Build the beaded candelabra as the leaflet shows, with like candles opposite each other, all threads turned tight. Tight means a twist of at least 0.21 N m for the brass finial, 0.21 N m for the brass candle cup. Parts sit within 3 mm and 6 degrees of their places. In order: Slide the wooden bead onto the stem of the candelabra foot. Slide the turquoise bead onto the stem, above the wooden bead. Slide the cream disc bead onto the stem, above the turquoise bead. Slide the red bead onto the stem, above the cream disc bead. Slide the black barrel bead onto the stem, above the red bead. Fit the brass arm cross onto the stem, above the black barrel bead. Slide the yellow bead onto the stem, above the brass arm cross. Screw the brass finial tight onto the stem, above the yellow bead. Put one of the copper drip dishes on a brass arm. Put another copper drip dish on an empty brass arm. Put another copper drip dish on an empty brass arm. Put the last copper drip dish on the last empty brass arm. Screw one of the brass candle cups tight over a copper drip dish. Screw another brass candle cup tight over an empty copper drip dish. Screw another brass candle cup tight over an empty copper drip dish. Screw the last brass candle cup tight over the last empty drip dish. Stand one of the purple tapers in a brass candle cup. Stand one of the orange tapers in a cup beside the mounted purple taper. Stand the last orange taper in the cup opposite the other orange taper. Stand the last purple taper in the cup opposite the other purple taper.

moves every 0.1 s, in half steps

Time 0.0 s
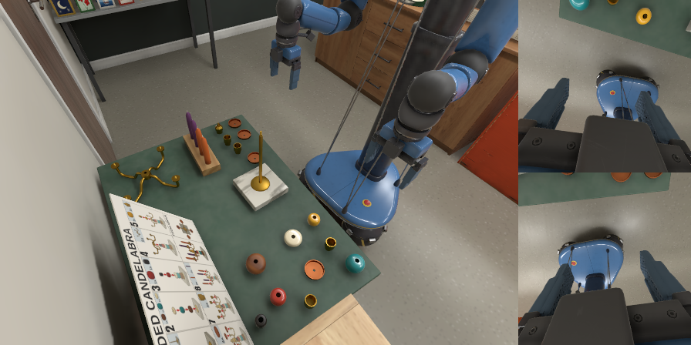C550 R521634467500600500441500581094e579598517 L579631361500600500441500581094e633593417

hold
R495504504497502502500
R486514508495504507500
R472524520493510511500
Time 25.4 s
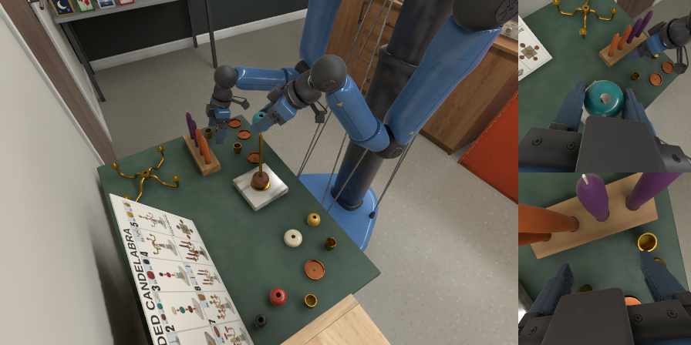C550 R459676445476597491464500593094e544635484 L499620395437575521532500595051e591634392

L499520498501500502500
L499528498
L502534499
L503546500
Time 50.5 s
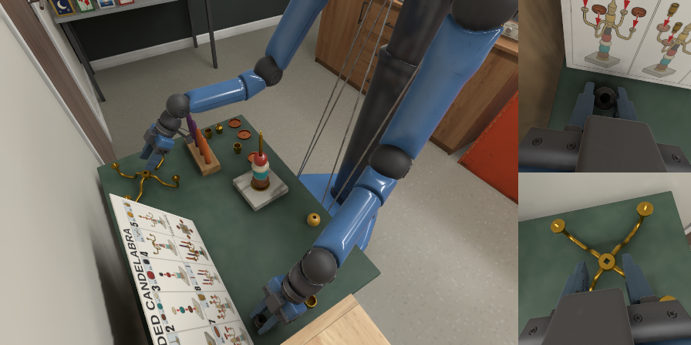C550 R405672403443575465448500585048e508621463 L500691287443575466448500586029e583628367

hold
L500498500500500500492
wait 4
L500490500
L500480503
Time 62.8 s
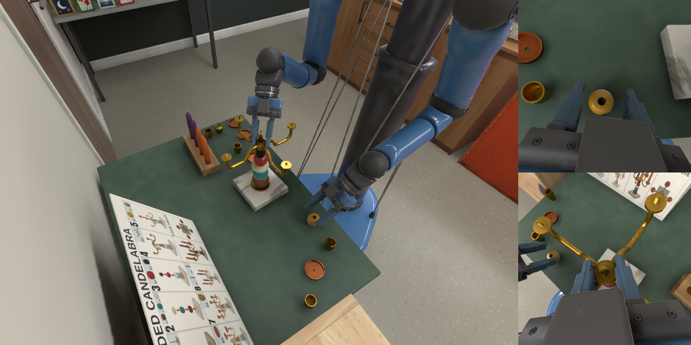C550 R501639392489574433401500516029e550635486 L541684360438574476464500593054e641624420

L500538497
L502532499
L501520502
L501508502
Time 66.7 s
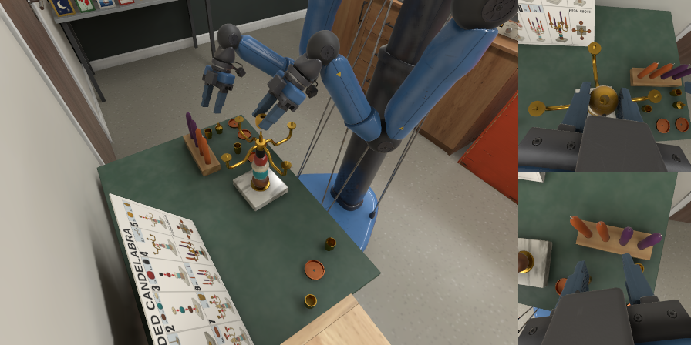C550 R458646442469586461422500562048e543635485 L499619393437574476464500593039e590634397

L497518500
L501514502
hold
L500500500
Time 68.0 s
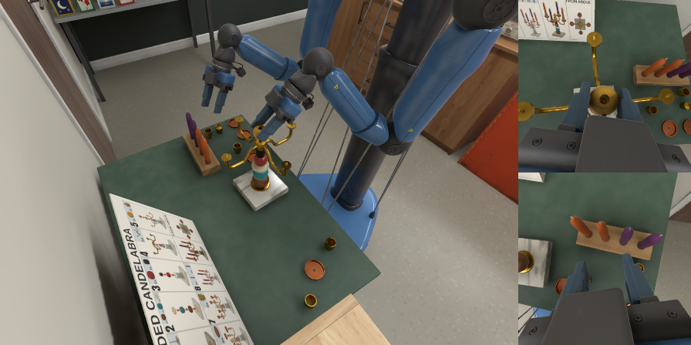C550 R458646442469586461422500562048e543635485 L499629393437574476464500593039e597635396

L501524502
L500520500
L500516500
L500510500
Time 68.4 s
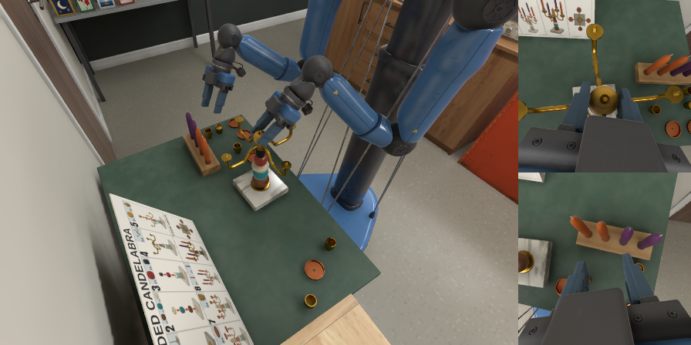C550 R458646442469586461422500562048e543635485 L499633393437574476464500593039e600635395

hold
hold
L500500500500500500514
hold
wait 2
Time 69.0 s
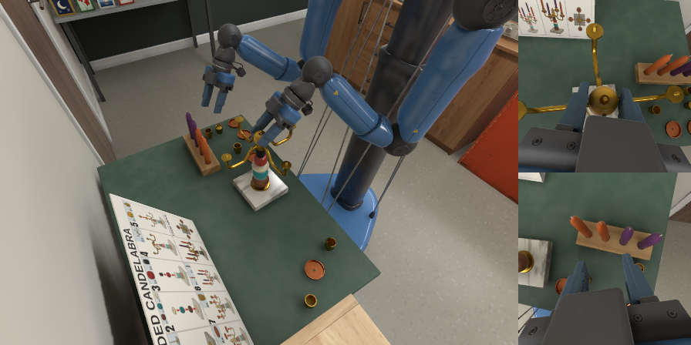C550 R458646442469586461422500562048e543635485 L499634393437574476464500593050e601635395

hold
hold
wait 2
L497482500
L496466498500498500500
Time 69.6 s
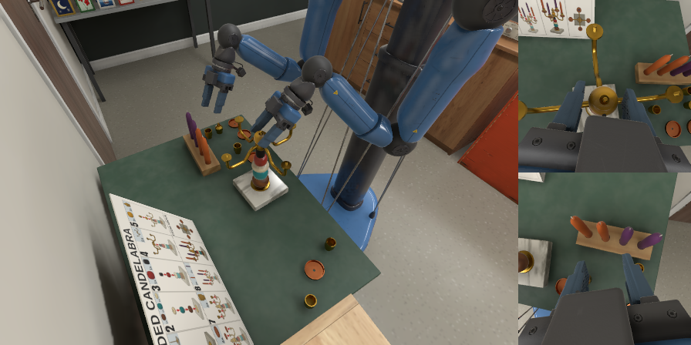C550 R459646442469586461422500562048e543635485 L499632393437574476464500593053e600635396

L497452487500496500500
L503446472502492499500
L515456445500488497500
L526478420501486494500
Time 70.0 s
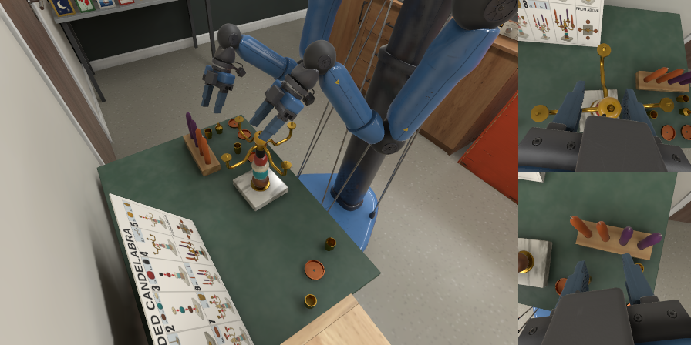C550 R458646443469586461422500562048e543635485 L500622387439575473459500591053e592634396

L536500407503486495500
L542518405503486495500
L544530407501488494500
L542536408501488494500
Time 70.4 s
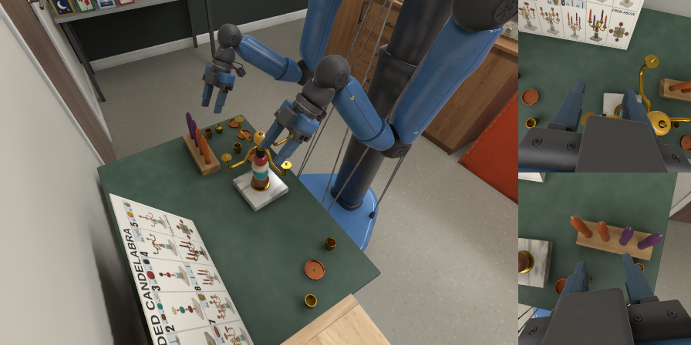C550 R459646442469586461422500562048e543635485 L508625366445578469450500587053e597635393

L545542411503490495500
L545546411502492496500
L544548414502492496500
L544550417502492496500
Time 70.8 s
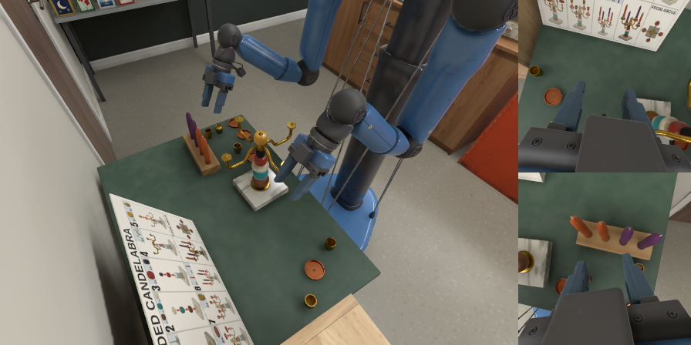C550 R458646442469586461422500562048e543635485 L517635346450580467445500583053e604635394

L544552417502494496500
L545554418500496497500
L544556420500496497500
L545558421502496496500
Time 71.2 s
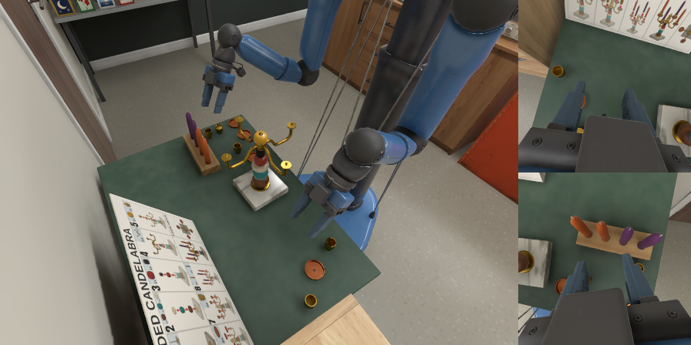C550 R458646442469586461422500562048e543635485 L527647328453582467442500581053e607635395

L544560424
L544564427500498497500
L545566428502500496500
L542568434502500496500
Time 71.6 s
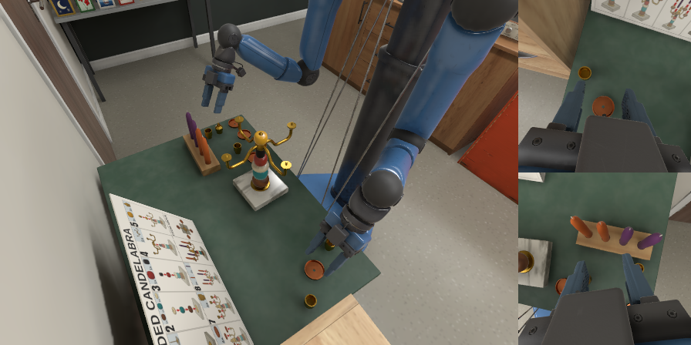C550 R458646442469586461422500562048e543635485 L537661312455584468441499581053e605635394

L533568446501500494500
L527562460502500493500
L517544476503500495500
L508528491502498496500
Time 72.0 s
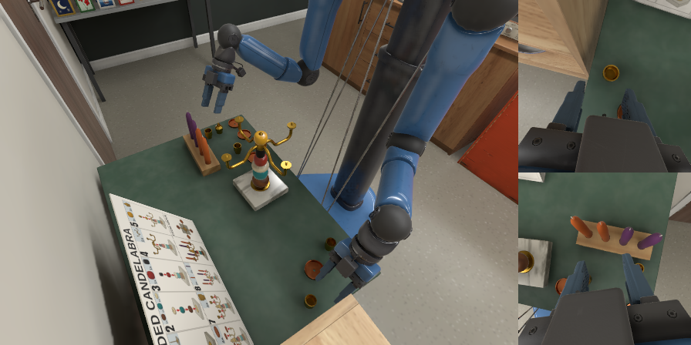C550 R458646442469586461422500562048e543635485 L543674302458586471441499581053e603635390

L503514498
hold
hold
hold
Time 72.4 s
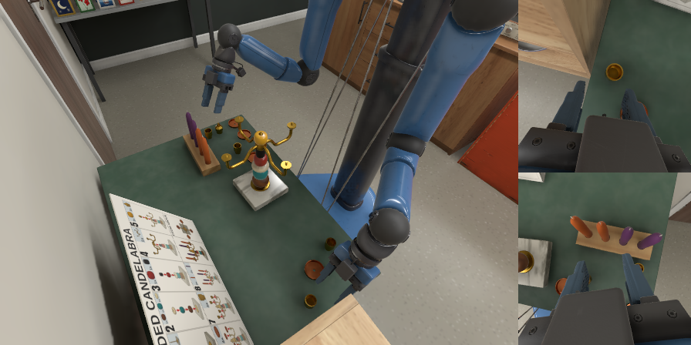C550 R458646442469586461422500562048e543635485 L543675302460586470441500581053e603635390

R500496500 L500496500
R500488500e497488500 L500488500e499488498
R500474500e499474498 L500474500e499474498
R500462500e499462498 L500462500e499462498
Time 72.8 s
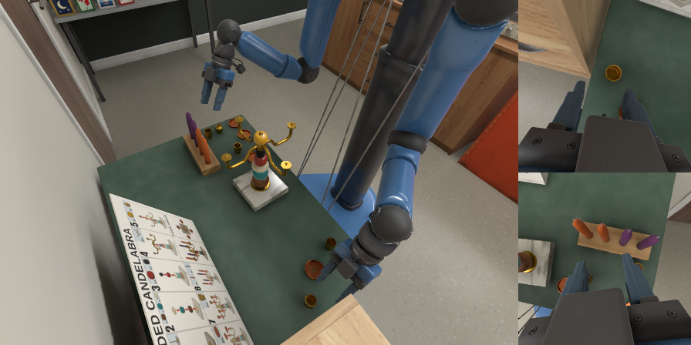C550 R458642442469586461422500562048e543632485 L543671302460586470441500581053e603632390

R500454500e496458498 L500452500e498458497
R500448500e493458498 L500446500e498458497
R500452500e496460498 L500454500e499460498
R500458500e497460500 L500460500e499460498
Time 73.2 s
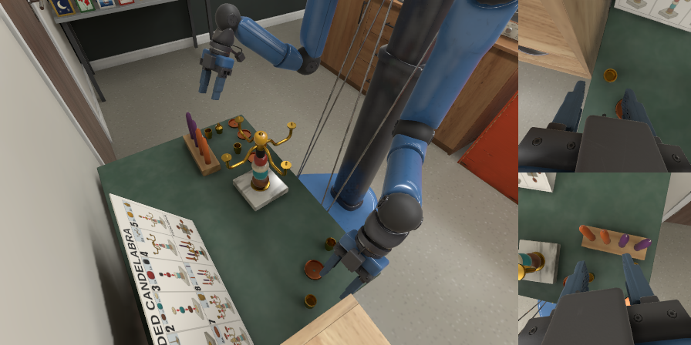C550 R458631442469586461422500562048e542623484 L543661302460586470441500581053e603623390

R500460500e500460500 L500460500e499460498
R500462500e500460500 L500462500e499460498
R500462500e500460500 L500462500e500460500
R501462502e500460500 L500462500e500460500
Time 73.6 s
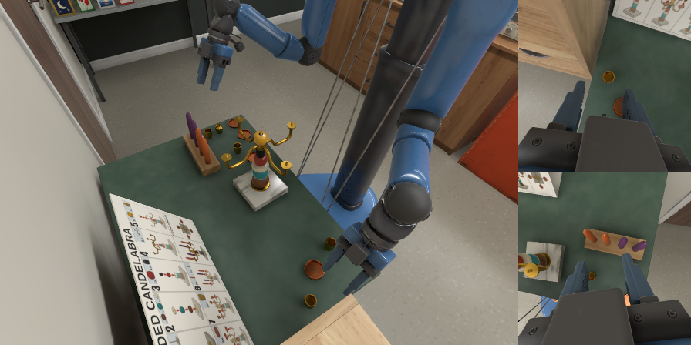C550 R458622442469586461422500562048e542614484 L543652302460586470441500581053e603615390

R501462502e500460500 L500462500e500460500
R500460500e500460500 L501460502e500460500
R500458500e499460498 L501458502e500460500
R500460500e500460500 L500460500e499460498
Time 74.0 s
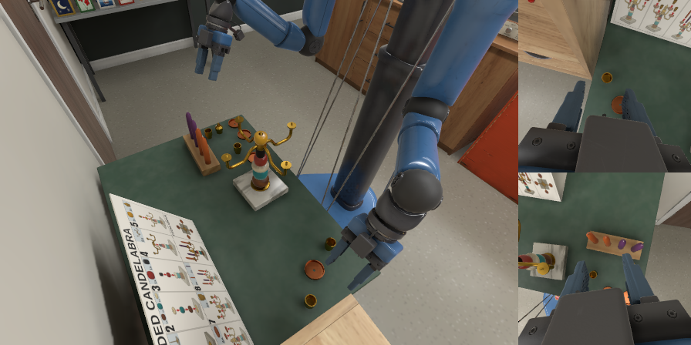C550 R458613442469586461422500562048e542606484 L543643302460586470441500581053e603606390

R500464500e501460502 L500464500e499460498
R500470500e506460501 L500470500e500460500
R500482500e507470502 L500482500e500470500
hold
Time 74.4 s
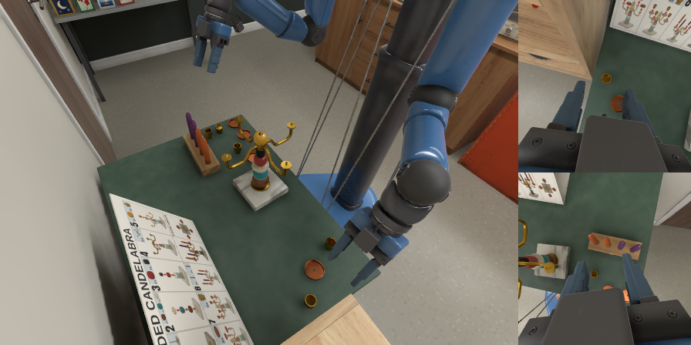C550 R458608442469586461422500562048e543598485 L543638302460586470441500581053e603598390

hold
hold
hold
hold
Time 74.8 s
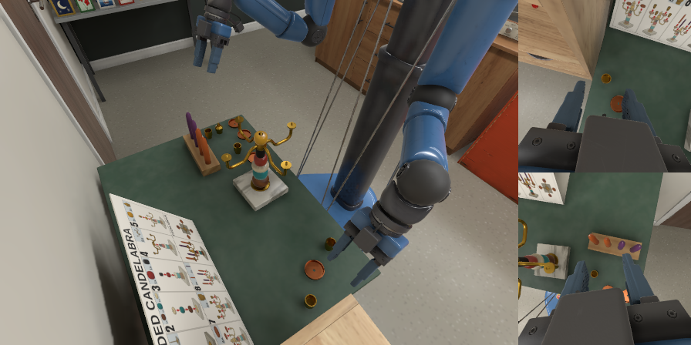C550 R458608442469586461422500562048e543598485 L543638302460586470441500581053e603598390

B499498500
B497492500
R501498502 B495483500
B492473500
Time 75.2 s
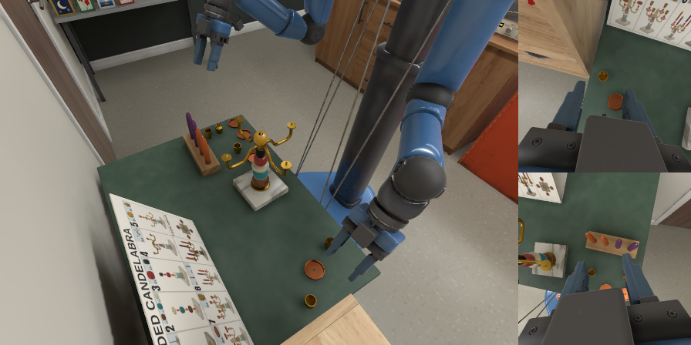C550 R458608446468587461422499562048e542598488 L542639306459587471441500581053e602598393

L497494510 B489465499
B487460499
B487457499
B487457500
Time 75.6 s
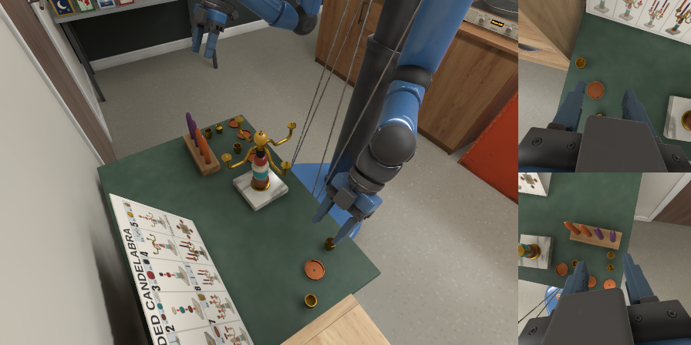C550 R452608467468586461422500563048e538597506 L537638326460586470441500581053e598598411

B488460500
B489466500
B492474500
B495483500
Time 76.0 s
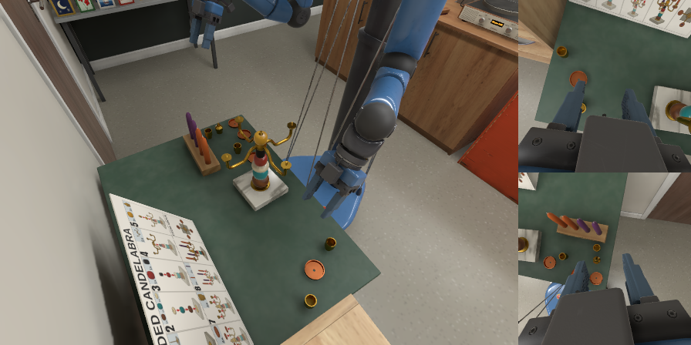C550 R449608481469586460422500562048e534598521 L533638340460586470441501581053e594598426

B498492499
hold
hold
hold
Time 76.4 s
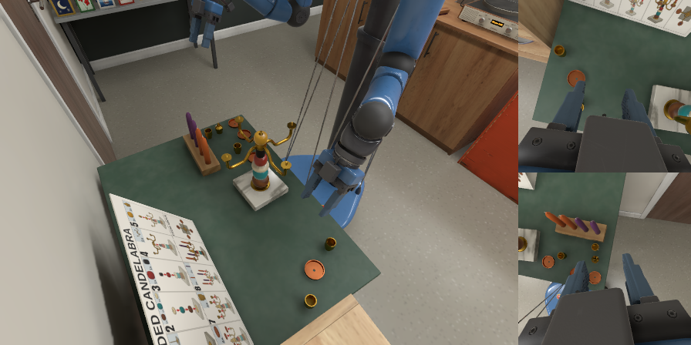C550 R449608481468586461422500563048e534598523 L533638340459586470441500581053e593598428

hold
hold
R503516500500498500500 L502512496500498500500
R507536492503496498500 L505530483500494500500
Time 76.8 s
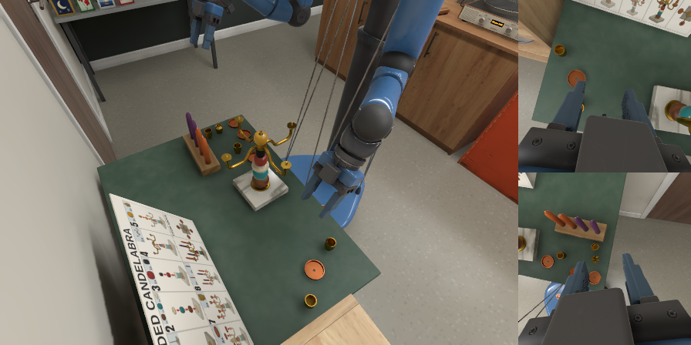C550 R449611481469587461421500562048e535598523 L533640340460586470440500580053e593598428

R512562483508494494500 L510556467500488500500
R515584478511492491500 L512578454502482499515
R515600478514488492500 L512588447503478498500
R514604479515486490497 L512590447502478496500
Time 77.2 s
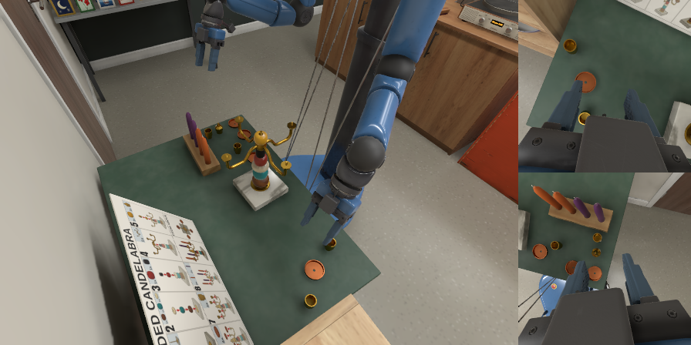C550 R452630476478592467417500556048e537598524 L535657329465587466430500571066e591597422

R514604482518486488500 L513592452500482497500
R512604483520484489500 L512590457502486499500
R513604484521484488500 L512584467502488499500
R515602483524482489500 L511572479499492498500
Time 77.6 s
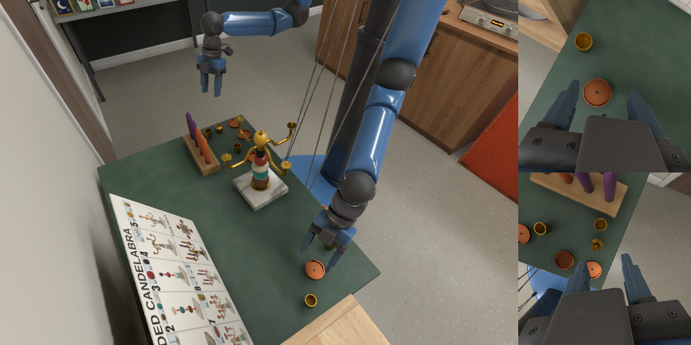C550 R455654472490598480411500545045e533597522 L537676321470588464423500564068e586595411

R514600482524482489500 L507552489499496498500
R514598482525484490500 L503530498500498500500
R512588486524486491500 L501512502
R508572491518488494500
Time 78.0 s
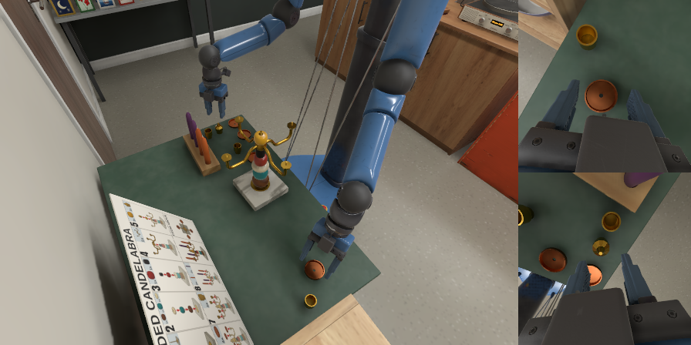C550 R458674469499600498406500534045e524596514 L538682320470588463422500563068e584593407

R505550496
R504530499502498499500 L500500500
R503514500
hold
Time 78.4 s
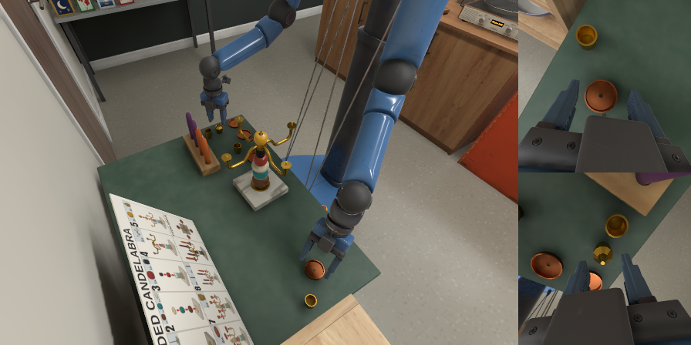C550 R458681468500600500405500532045e520594511 L538682320470588463422500563068e584593406

hold
hold
hold
R502514499
R502530496
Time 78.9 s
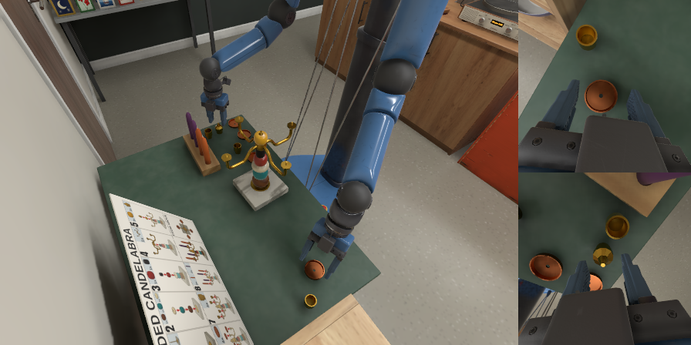C550 R458683468500600500405500532045e520594511 L538682320470588463422500563068e584593406

R503542495
R503548498
R502540499500502500500
R500526500
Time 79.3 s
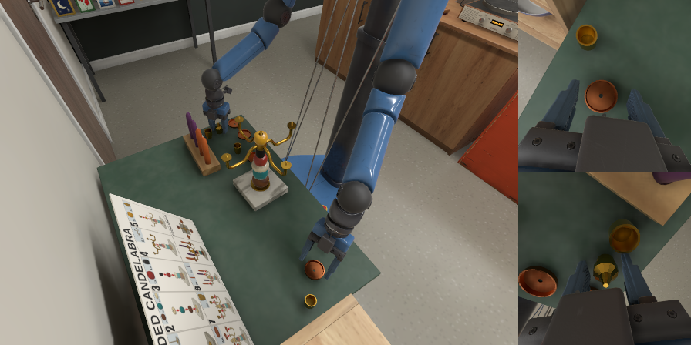C550 R459692467500600500406500533045e515592507 L538682320470588463422500563068e584593406

R500512500
hold
hold
R500498500500500500478
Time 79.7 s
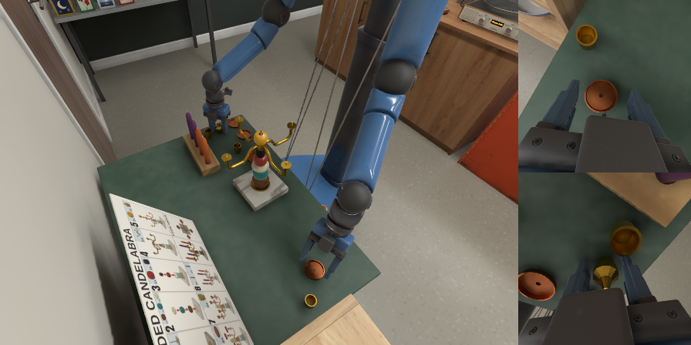C550 R459693467500600500406500533045e514592507 L538682320470588463422500563068e584593406

hold
hold
hold
hold
R501500502
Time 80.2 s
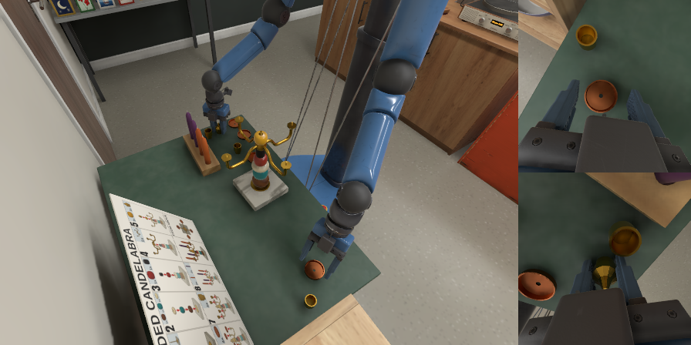C550 R459693467500600500406500533031e514592507 L538682320470588463422500563068e584593406

hold
hold
R500500500500500500490
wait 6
R500488500501498502500
R502472499501494502500
R508452491500486500500
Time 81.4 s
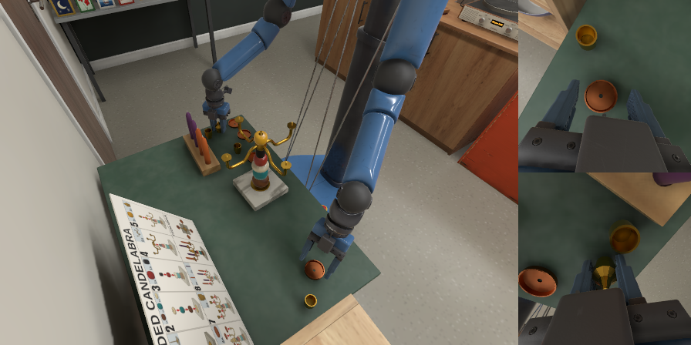C550 R459690467500600500405499531031e516593508 L538682320470588463422500563068e584593406

R515432483500476500500
R521420475500470500500
R524414469499468498500
R526412462499466498500
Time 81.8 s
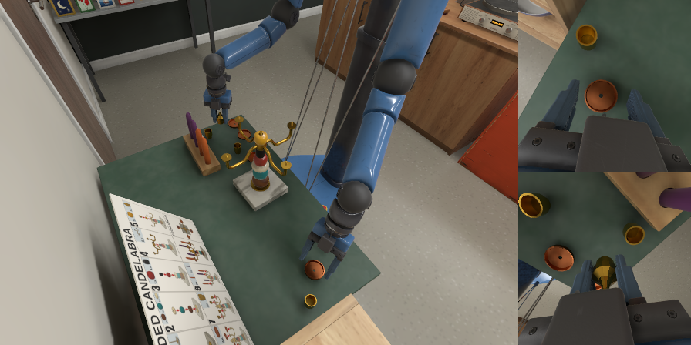C550 R463673462499600500401499511031e523595511 L538682320470588463422500563068e584593406

R528414458497464500500
R532416454497466500500
R534416450499466498500
R536418446499466498500
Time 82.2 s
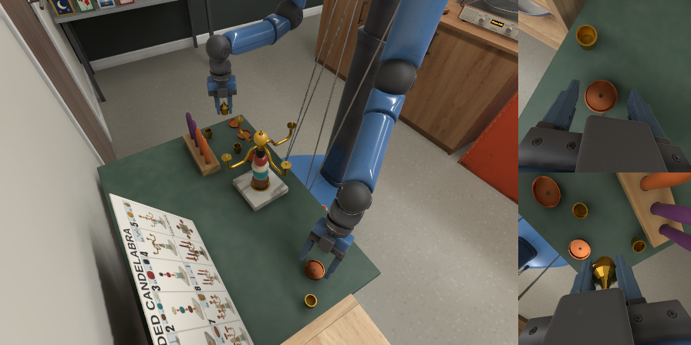C550 R469655452500600498401499484031e526595510 L538682320470588463422500563068e584593406

R538422442499466498500
R540426438499464498500
R541428432500464500500
R542434431500466500500
